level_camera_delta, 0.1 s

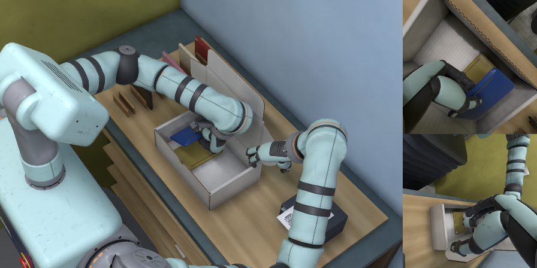R 156 1083 744, 5 96 27, -96 -3 27, 51, tips 13 8 105, 18 72 106, 3 71 105. L 7 1230 939, -51 50 70, -30 -86 41, 7, tips 13 -28 104, 18 -48 106, 3 -48 106. Base. Camera 1334, 1 79 61, 100 -1 0

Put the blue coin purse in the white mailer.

R500500500500500500501t500499500i500500500m500500500 L500526500500500500493t501486495i499510497m500505498 B500500500
